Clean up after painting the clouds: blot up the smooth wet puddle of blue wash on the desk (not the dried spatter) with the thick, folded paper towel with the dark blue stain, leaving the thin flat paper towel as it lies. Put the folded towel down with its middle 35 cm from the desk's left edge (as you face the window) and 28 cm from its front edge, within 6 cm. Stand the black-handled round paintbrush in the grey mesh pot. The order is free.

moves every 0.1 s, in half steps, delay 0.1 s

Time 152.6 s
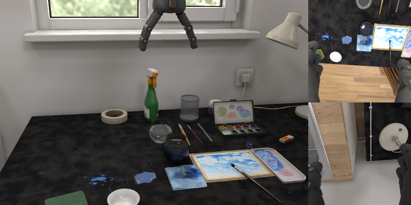C520 R739536562500600500401500483126t500425645i523574647m500574647r477574647e734503480 L511532464500600500599500517126t500576645i523426647m500426647r477426647e505459379

hold
Li500498499r500498499
Li500490495r500490495
Li500486493r500486493
Li500480489r500480489
Li500485491r500485491
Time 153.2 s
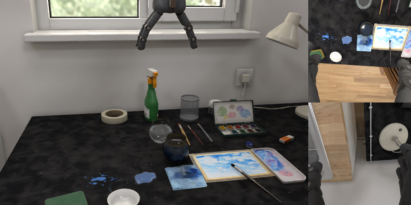C520 R739536562500600500401500483126t500425645i523574647m500574647r477574647e734503480 L511532464500600500599500517126t500576645i523416642m500426647r477416642e505459379

Li500487491r500487491
Li500490492r500490492
hold
Lt500499500m500501500
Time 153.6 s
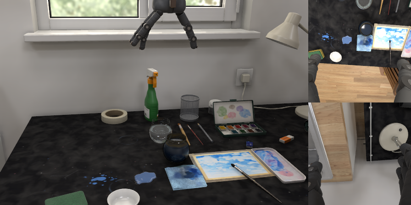C520 R739536562500600500401500483126t500425645i523574647m500574647r477574647e734503480 L511532464500600500599500517126t500576645i523400631m500426647r477400631e505459379

L502504499t500491500i500499499m500509500r500499499
L504512495t500488500m500512500e499494503
L504514495t500489500m500511500e499488503
Lt500491499m500511499
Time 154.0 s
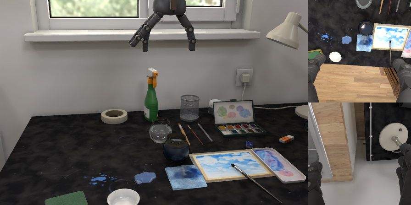C520 R739536562500600500401500483126t500425645i523574647m500574647r477574647e734503481 L512533463500600500599500517113t500567646i523398629m500436647r477398629e505459379

Lt500492500m500511500
Lt500493500m500511500
Lt500494500m500512500
Lt500493500m500512500
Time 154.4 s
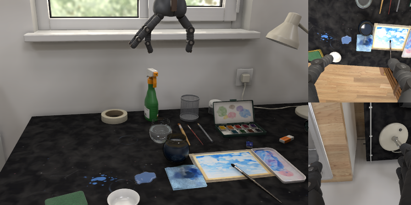C520 R739536562500600500401500483126t500425645i523574647m500574647r477574647e734503481 L512534463500600500599500517092t500558646i523398629m500448647r477398629e505458379

Lt500493499m500512500
Lt500492499m500512500
Lt500491500m500512500
Lt500491500m500510500
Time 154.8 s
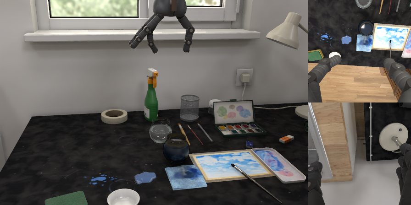C520 R739536562500600500401500483126t500425645i523574647m500574647r477574647e734503481 L512534463500600500599500517071t500551645i523398629m500462647r477398629e505458379

L503500501502498499500t500490500m500505500
L507502500501496497500t500491500m500504500
L511502498499494496500t500490500m500502500
L513502498500490493500t500489500e499496503
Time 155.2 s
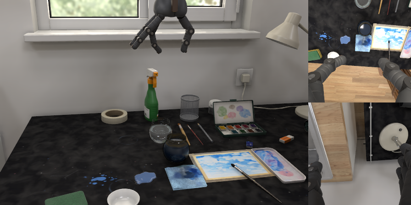C520 R739536562500600500401500483126t500425645i523574647m500574647r477574647e734503481 L513534463501600500598499519054t500541645i523398629m500470647r477398629e505458379

L517502501502488492500t500497500i500501501m500506499r500501501e499494506
L520504501501486490500t500499500i500499500m500501500r500499500e500496500
L523504502501482487500t500498500m500501500
L525504502500480486500t500493499i500502502m500506499r500502502e500498500
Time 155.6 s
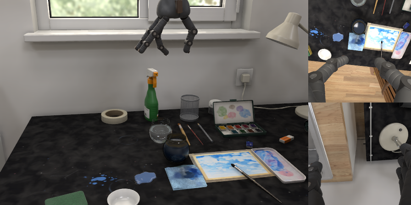C520 R739536562500600500401500483126t500425645i523574647m500574647r477574647e734503480 L517535463508600501595492529045t500535645i523397629m500473646r477397629e504458379

L530504502499478484500t500498500i500501500m500499500r500501500e501494497
L533504503498474482500t500497500m500498500e501496497
L535504503498472482500i500498498r500498498e500498500
L538504504497470481500i500496496r500496496e501496497
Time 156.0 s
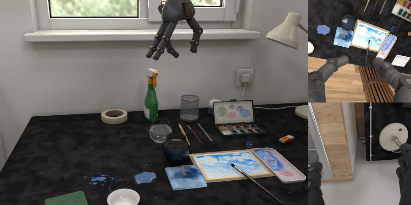C520 R739536562500600500401500483126t500425645i523574647m500574647r477574647e734503481 L524536464520598502587481546041t500532645i523401632m500473646r477401632e504457380

L541502504496466476500i500496496r500496496e499496503
L542500506494462476500i500496496m500499500r500496496e501498497
L540498507493460474500e499498503
L542496509490458473500e500498500
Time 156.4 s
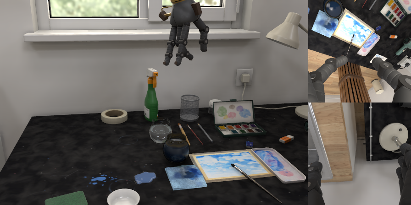C520 R739536562500600500401500483126t500425645i523574647m500574647r477574647e734503481 L533536465535593506567470568042t500531645i523401632m500472646r477401632e504457380

L543494510487456473500e500496500
L544492512486452471500e501498502
L542490513484450468500e499496503
L540490514481448467500e501498502
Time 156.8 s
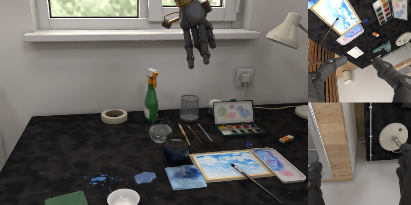C520 R739536562500600500401500483126t500425645i523574647m500574647r477574647e734503481 L543535468551585512533468589042t500531645i523401632m500471646r477401632e504456380

L537490516477446465500e499500503
L535486520474444464500e499498503
L531486523472444464500e498496501
L527486523469442460500e499498503
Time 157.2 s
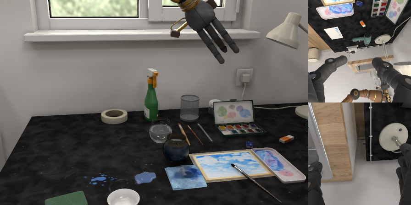C520 R739536562500600500401500483126t500425645i523574647m500574647r477574647e734503481 L551532472565573522486483598042t500531645i523401632m500471646r477401632e504455381

L522486526467438460500e501502504
L515486531463436457500e499500503
L509488532462436453500e499500503
L502488537461434451500e500502500
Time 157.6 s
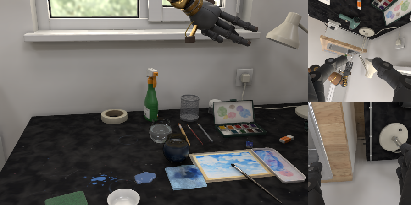C520 R739536562500600500401500483126t500425645i523574647m500574647r477574647e734503481 L556529478572559536443520580042t500531645i523401632m500471646r477401632e504454382

L493490540461432451500
L484492541463432450500
L474496541464434449500e499506498
R501498497 L466502536464434449500e501502502
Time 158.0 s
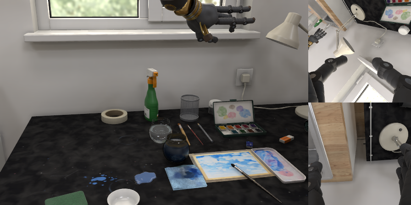C520 R739536562500600500401500483126t500425645i523574647m500574647r477574647e734503481 L553527488568546557429562533042t500531645i523401632m500471646r477401632e504456381

L463506531464436449500e499508496
L463510524466440448500e500514493
L463516517468446447500e501514494
L463520510468450447500e501512494
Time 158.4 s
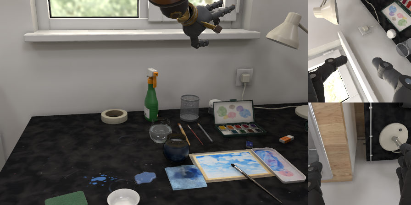C520 R739536562500600500401500483126t500425645i523574647m500574647r477574647e734503480 L545528494554541574456588484042t500531645i523401632m500471646r477401632e504456381

L466522503469452449500e501510494
L468526499471454448500e500510493
L471528495471454448500e501510494
L471530492471456448500e501510494
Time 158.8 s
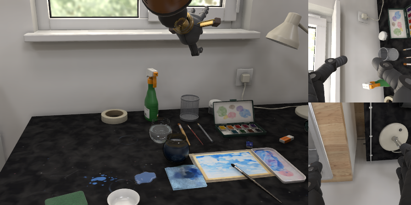C520 R739536562500600500401500483126t500425645i523574647m500574647r477574647e734503480 L537534495542540581504589454042t500531645i523401632m500471646r477401632e504458380

L471532488472456446500e501508494
L470536486472456446500e501510494
L470538484472456449500e500508493
L472540480472456449500e500508493
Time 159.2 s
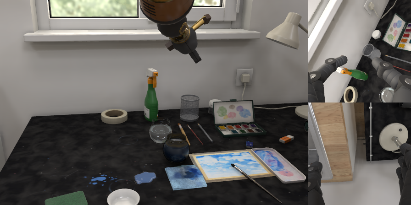C520 R739536562500600500401500483126t500425645i523574647m500574647r477574647e734503480 L531541493531544584553565446042t500531645i523401632m500471646r477401632e505460379

L473540477473456448500e500508493
L474542474474456450500e502508492
L475546469473454451500e502508492
L477554460467452450500e503512486
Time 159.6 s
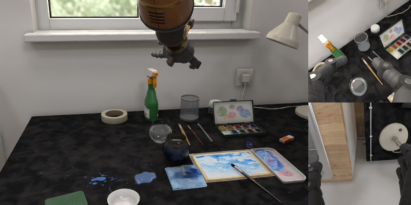C520 R739536562500600500401500483126t500425645i523574647m500574647r477574647e734503480 L524551488521551583588527461042t500531645i523401632m500471646r477401632e505462378

L482566450461454451500e505522478
L490566444460466464500e508532471
L497558447464482481500e510536467
L498548453468492492500e510534472
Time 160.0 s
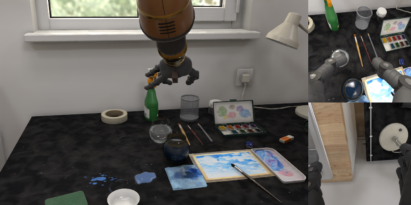C520 R739536562500600500401500483126t500425645i523574647m500574647r477574647e734503480 L521565477516568571599491487042t500531645i523401632m500471646r477401632e506466373

R500500500 L499544458470496498500e511534476
L498538461472498501500e510532479
L497536459472496501500
L495534460473496503500
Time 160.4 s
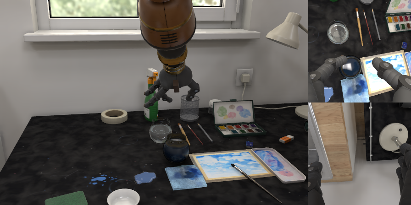C520 R739536562500600500401500483126t500425645i523574647m500574647r477574647e734503481 L521575467515582556599487493042t500531645i523401632m500471646r477401632e508473368

L495530460473496503500
L495526463475496502500
L496526464476494504500
L497524466477494505500
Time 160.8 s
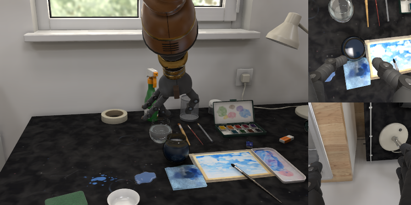C520 R739536562500600500401500483126t500425645i523574647m500574647r477574647e734503481 L519582458512591539599488499042t500531645i523401632m500471646r477401632e511480364

L495520467479494504500
L495516467481494503500
L498514471481494503500
L497514473482494505500
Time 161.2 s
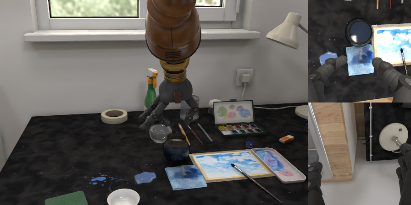C520 R739536562500600500401500483126t500425645i523574647m500574647r477574647e734503480 L518586451507596525599491505042t500531645i523401632m500471646r477401632e513486362

L497512473483494504500
L498510475485494503500
L497508478485494503500
L497506481486494504500
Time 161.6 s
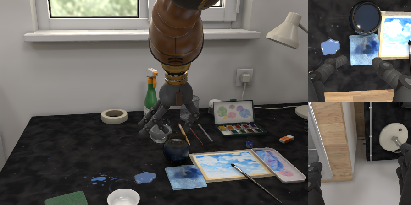C520 R739536562500600500401500483126t500425645i523574647m500574647r477574647e734503480 L518589445504599514599494511042t500531645i523401632m500471646r477401632e516492361

L498506482488496503500
L499504484489496502500
L500504486491496504500
L500502488492496503500
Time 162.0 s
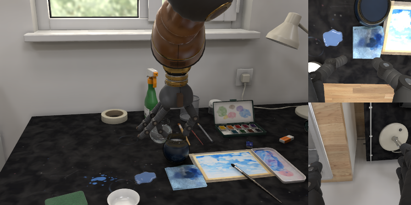C520 R739536562500600500401500483126t500425645i523574647m500574647r477574647e734503480 L517590441501600505599498515042t500531645i523401632m500471646r477401632e518495361

L499502491494498502500
L499500491496498501500
L500500493496498501500
L499500496
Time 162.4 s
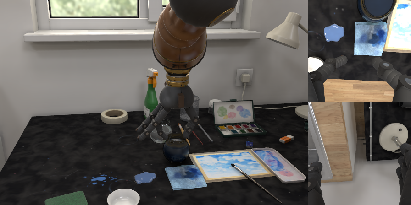C520 R739536562500600500401500483126t500425645i523574647m500574647r477574647e734503480 L517591439500600501599500517042t500531645i523401632m500471646r477401632e519497360

hold
hold
hold
R500504500 L502506499
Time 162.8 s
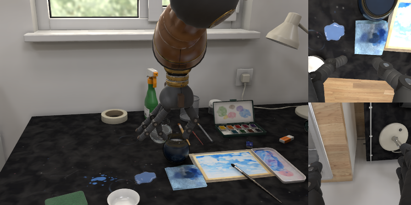C520 R739536562500600500401500483126t500425645i523574647m500574647r477574647e734503480 L517591439500600500599500517042t500531645i523401632m500471646r477401632e519498360

R500518500e500518500 L502518499e502522499
R499536498e500536500 L500534500e500536500
R499548498e501546497 L498546501e504550499
R500546500e502542499 L498546501e506550498
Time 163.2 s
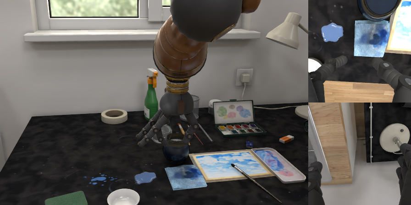C520 R739541562500600500401500483126t500425645i523574647m500574647r477574647e734507480 L517596439500600500599500517042t500531645i523401632m500471646r477401632e520503360

R500542500e500540500 L500542500e504544499
R502536499e500538500 L502536499e500538500
R502528499e501536502 L502530499e493528500
R500514500e501526504 L500516500e487512502
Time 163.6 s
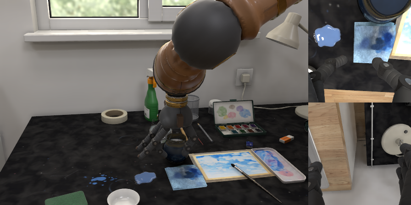C520 R739551562500600500401500483126t500425645i523574647m500574647r477574647e734516480 L517606439500600500599500517042t500531645i523401632m500471646r477401632e521512360

hold
R500498500
hold
hold
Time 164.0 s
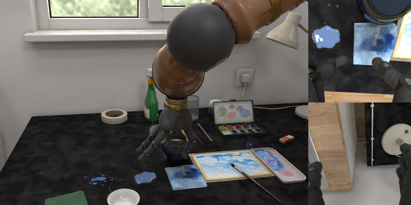C520 R738552562500600500401500483126t500425645i523574647m500574647r477574647e734519481 L517607439500600500599500517042t500531645i523401632m500471646r477401632e519514361

L502520499
L502540499
L502546499
L502544499499500503500
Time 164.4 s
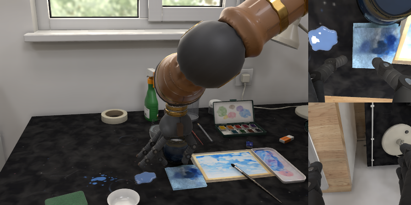C520 R739552562500600500401500483126t500425645i523574647m500574647r477574647e734519480 L517612439500600500599500517042t500531645i523401632m500471646r477401632e523520360

L504534499
L504522499
L500510500
hold
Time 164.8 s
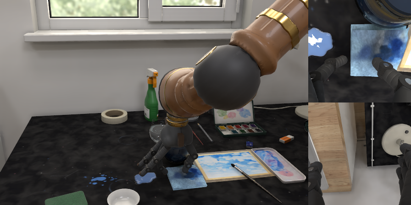C520 R739552562500600500401500483126t500425645i523574647m500574647r477574647e734519481 L518619439499600499599501517042t500531645i523401632m500471646r477401632e529528360

hold
hold
L502500499
L500502500
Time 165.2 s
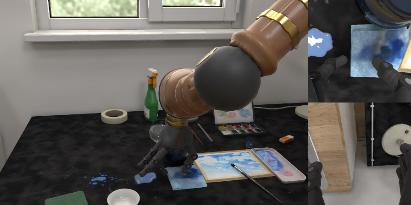C520 R739552562500600500401500483126t500425645i523574647m500574647r477574647e734519480 L518619439499600500599501517042t500531645i523401632m500471646r477401632e530529360

L500506500
L500506500
L500506500
L500504500
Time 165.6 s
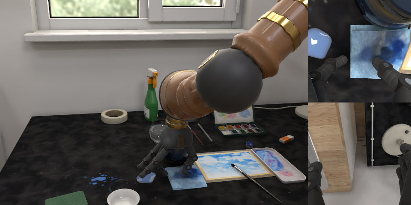C520 R739552562500600500401500483126t500425645i523574647m500574647r477574647e734519480 L518620439499600500599501517042t500531645i523401632m500471646r477401632e530530360

L500504500
L500504500
L500506500
L500506500
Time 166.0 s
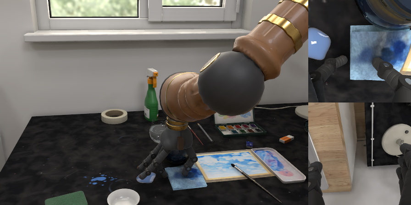C520 R739552562500600500401500483126t500425645i523574647m500574647r477574647e734519480 L518621439499600499599501517042t500531645i523401632m500471646r477401632e531531361

L500504500
L501504497
L501506497
L500508500
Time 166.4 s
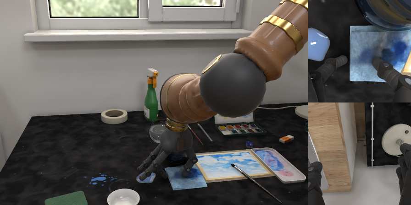C520 R739552562500600500401500483126t500425645i523574647m500574647r477574647e734519480 L518622439499600500599501517042t500530645i523401632m500471646r477401632e532531361

L500500500500500500500
hold
hold
hold
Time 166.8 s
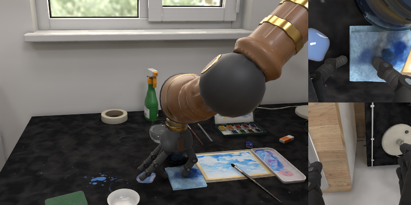C520 R739552562500600500401500483126t500425645i523574647m500574647r477574647e734519480 L518622439500600500599500517041t500530645i523401632m500471646r477401632e532531361

hold
Lt500501500
Lt500499500i500497497r500497497
L502500499t500495500m500505500
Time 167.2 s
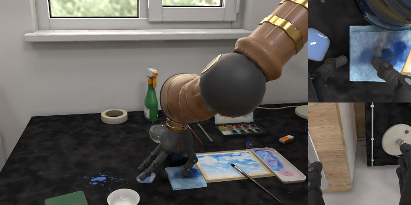C520 R739552562500600500401500483126t500425645i523574647m500574647r477574647e734519480 L518622439499600500599501517041t500530645i523401632m500471646r477401632e532531361

L504500499
L507502500t500495500
L508502502t500495500m500505500
L507500500t500496500m500504500
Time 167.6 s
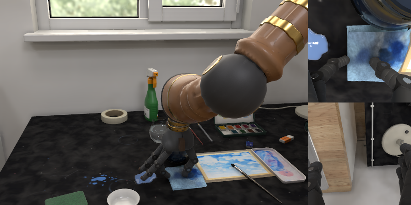C520 R739552562500600500401500483126t500425645i523574647m500574647r477574647e734519480 L519622439499600500599501517032t500525645i523401633m500476646r477401633e532532360

L506500501i500497497m500505499r500497497
L503500501t500493498i500499499m500511497r500499499
L500498500t500490497i500503502m500516495r500503502
L500498500t500490497i500505504m500514495r500505504
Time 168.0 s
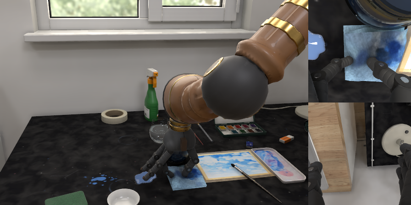C520 R739552562500600500401500483126t500425645i523574647m500574647r477574647e734519480 L520622439499600500599501517019t500520644i523402634m500484645r477402634e533532360

Li500505504m500509497r500505504
Lt500497500i500503502m500501501r500503502
Lt500500501m500497503
Lt500502502i500500499m500495503r500500499
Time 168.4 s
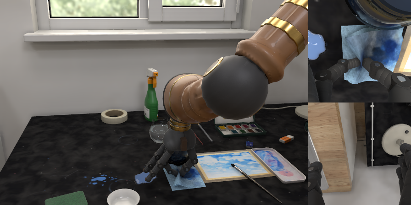C520 R739552562500600500401500483126t500425645i523574647m500574647r477574647e734519480 L520622439499600500599501517002t500513642i523409639m500493642r477409639e533532360

Li500499499m500496502r500499499
Lm500497502
Li500499499m500498501r500499499
Li500498498m500498501r500498498
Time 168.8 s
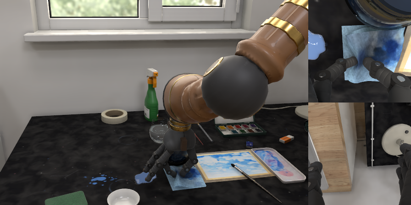C520 R739552562500600500401500483126t500425645i523574647m500574647r477574647e734519480 L520622439499600500599501517009t500515644i523409638m500489645r477409638e533532360

Li500496497r500496497
L500496500t500497499m500504498
L502494499t500493498i500501501m500510496r500501501
L502494499t500502501i500500501m500498501r500500501
